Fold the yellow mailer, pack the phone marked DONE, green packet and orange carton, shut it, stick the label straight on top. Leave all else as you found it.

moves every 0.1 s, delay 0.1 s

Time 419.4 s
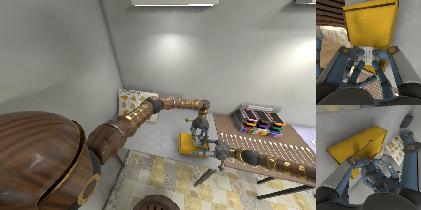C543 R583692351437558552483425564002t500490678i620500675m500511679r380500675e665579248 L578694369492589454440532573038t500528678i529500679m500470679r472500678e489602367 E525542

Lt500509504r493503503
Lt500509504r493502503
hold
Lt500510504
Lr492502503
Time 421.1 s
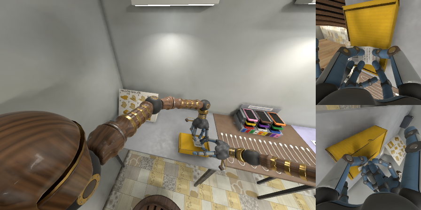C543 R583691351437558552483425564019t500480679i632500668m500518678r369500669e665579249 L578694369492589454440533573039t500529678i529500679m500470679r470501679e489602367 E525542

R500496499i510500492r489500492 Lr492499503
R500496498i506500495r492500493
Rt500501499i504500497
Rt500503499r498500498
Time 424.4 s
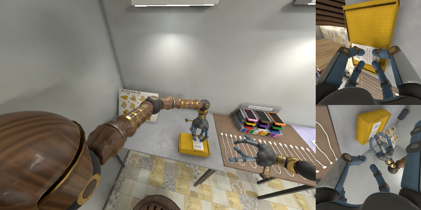C543 R632669341438545564480412543022t500479678i644500660m500520679r354500657e669570215 L578694370492589454440533573040t500529678i529500679m500470679r470500679e488602368 E525542

hold
R497499501
hold
hold
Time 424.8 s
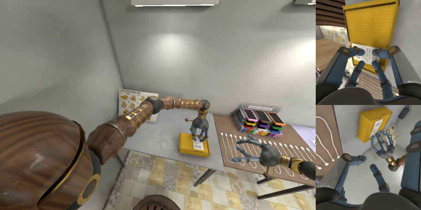C543 R634669341438545565480412542022t500479678i644500660m500520679r354500657e669571214 L578694370492589454440533573040t500529678i529500679m500470679r470499679e488602368 E525542

L498496495503500499500
L497489490508500498500t500509503e487487510
L496491486512500498500r500500499
L496495484515500497500t500496498r502500498
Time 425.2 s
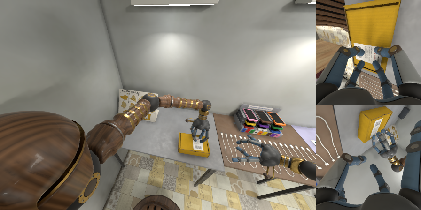C543 R634669340438545565480412542022t500479678i644500660m500520679r354500657e669571214 L577692367494592462441527576048t500538682i529500679m500470679r467501681e484600369 E525542

L497499482516500497500t500493498r503500498
L497500482516500497500t500493498
L498500483515500497500
L498501484514500497500t500498499e504487502
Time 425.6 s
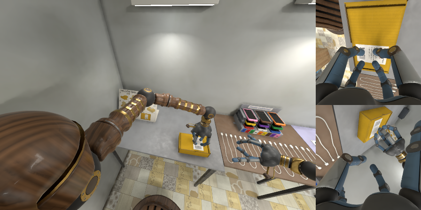C543 R634669340439545565480412542022t500479678i644500660m500520679r354500657e669571214 L577692360498599486441510580042t500531679i529500679m500470679r470501679e478593374 E525542

L498504488510500498500
L498506493506500499500
L498507497
L498508499
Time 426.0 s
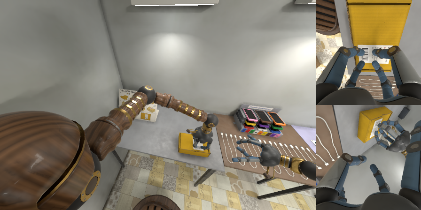C543 R634669341439545565480412542022t500479678i644500660m500520679r354500657e669570214 L577694357500600500441500581040t500530679i529500679m500470679r470501679e479589374 E525542

L498508499
L499507499
L499504500
L499502500t500504501i504500500m500497500r496499501
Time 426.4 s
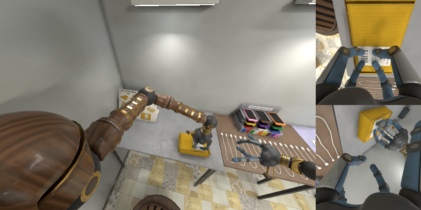C543 R634669341439545565480412542022t500479678i644500660m500520679r354500657e669570214 L577697357500600500441500581040t500529678i529500679m500470679r471500678e479591374 E525542

L499494503t500509501i507500500m500493500r491499501
L500487507t500511501i507500500r489499501
L501487511t500506500r494500500
L500493512t500501500r499500500e503495500
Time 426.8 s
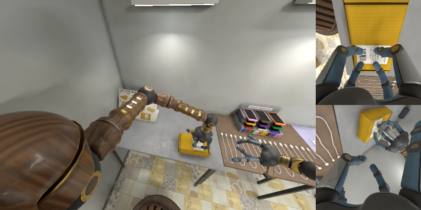C543 R634669341438545565480412542022t500479678i644500660m500520679r354500657e669571214 L577694359500600500441500581054t500538679i535500679m500464678r463500679e479590374 E525542

L500499510t500498500
L500502507
L500506503
L499508501
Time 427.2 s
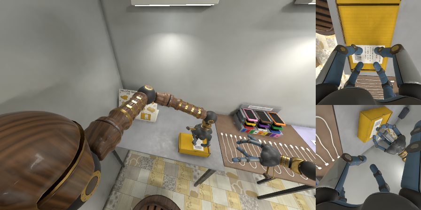C543 R634669341439545565480412542022t500479678i644500660m500520679r354500657e669571214 L577694363500600499441500581054t500537679i537500679m500463679r463500679e479589374 E525542

L498509500
L498508499
L498505498
L498503499t500498500i497500500m500502500r502501500
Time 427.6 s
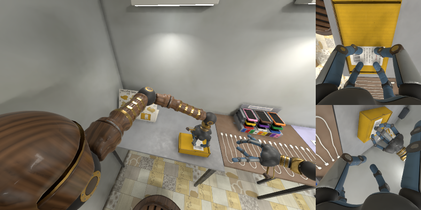C543 R634669341439545565480412542022t500479678i644500660m500520679r354500657e669571214 L578697364500600500441500581054t500536679i537500679m500463679r463499679e479591374 E525542

L499496503t500496500i495500500m500504500r505501500
L500488507
L500487510t500496500i495500500m500504500r505500500
L500492511t500499500i499500500m500501500r501500500e504495500
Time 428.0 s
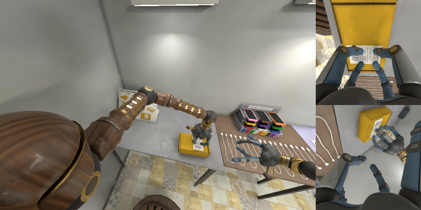C543 R634669341438545565480412542022t500479678i644500660m500520679r354500657e669571214 L578694366500600500441500581047t500533679i533500679m500466679r468500679e479590374 E525542

L501498510t500497499i494500498m500505498r505500498
L501502507t500498500i499500500m500502500r501500500
L500506503i497500499m500502499r502500499
L499508501t500496499i494500498m500505498r506500498
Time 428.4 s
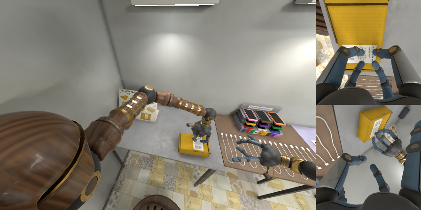C543 R634669341439545565480412542022t500479678i644500660m500520679r354500657e669570214 L579694370500600499441500581041t500530678i529500678m500470678r471500678e479589374 E525542

L498509500t500500501i501500501m500500501r500500501
L498508499t500499500i499500500m500501500r501500500
L498505499t500502501i504500502m500498502r497500502
hold
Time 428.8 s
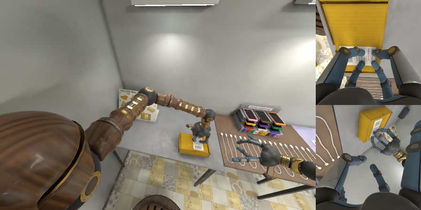C543 R634669341439545565480412542022t500479678i644500660m500520679r354500657e669571214 L579697370500600500441500581037t500527678i528500678m500471678r473500678e480591374 E525542

Lt500504502r497500502
Lt500504502r496500502
Lt500505502r495500502
Li502500500
L498501499t500505503m499499501
L494484498t500506503i503500501r494499503
L489465497i501500500r494499502e490481507
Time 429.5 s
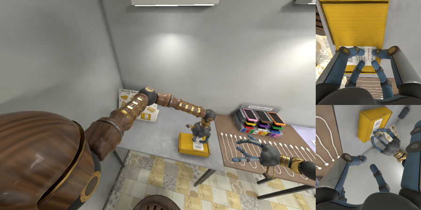C543 R634669341439545565480412542022t500479678i644500660m500520679r354500657e669571214 L579697370500600500441500581038t500528678i530500679m500470679r472501678e480591374 E525542

L480459494t500499500r500499500e481473510
L470464491t500497499i499500500r502500499
L461472489m501501499r503500499
L455476488t500498499
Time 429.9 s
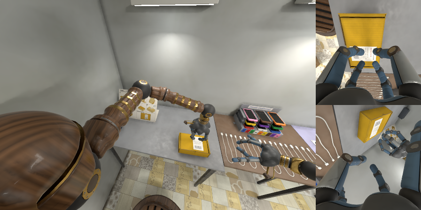C543 R634669340438545565480412542022t500479678i644500660m500520679r354500657e669571214 L571682367500600500441500581042t500531680i530500679m499470679r468500680e470581378 E525542

L452479488e459483507
L451479488
L451479487
L451479487
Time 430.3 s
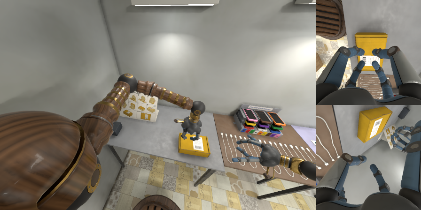C543 R634669340439545565480412542022t500479678i644500660m500520679r354500657e669571214 L551672362501600500441500581039t500530679i530500679m500471679r470500679e451574381 E525542

L451479487e459483499
L455480488
L472487492
L490496497
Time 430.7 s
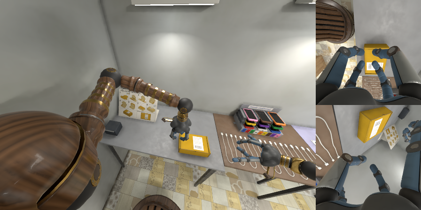C543 R634669340438545565480412542022t500479678i644500660m500520679r354500657e669570214 L531662357501600500441500581039t500530679i530500679m500471679r470500679e432566380 E525542

hold
hold
hold
L497499499
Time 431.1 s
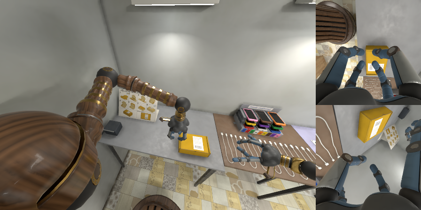C543 R634669341438545565480412542022t500479678i644500660m500520679r354500657e669571214 L529661356500600500441500581039t500530679i530500679m500471679r470500679e430566379 E525542

L496499498
L497499499
hold
hold
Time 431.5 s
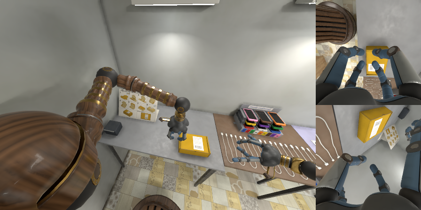C543 R634669341439545565480412542022t500479678i644500660m500520679r354500657e670570214 L528661356500600500441500581039t500530679i530500679m500471679r470500679e430565380 E525542

hold
L498499499
hold
hold
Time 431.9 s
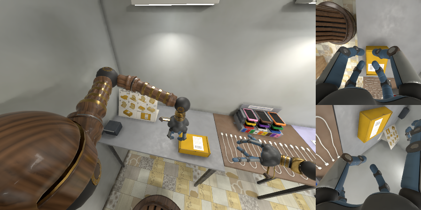C543 R634669341439545565480412542022t500479678i644500660m500520679r354500657e669570214 L528661356500600499441500581039t500530679i530500679m500471679r470500679e430565379 E525542

hold
hold
hold
hold
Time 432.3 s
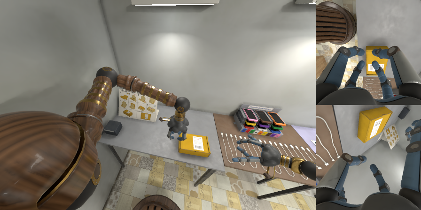C543 R634669341439545565480412542022t500479678i644500660m500520679r354500657e669570214 L528661356500600500441500581039t500530679i530500679m500471679r470500679e430565379 E525542

hold
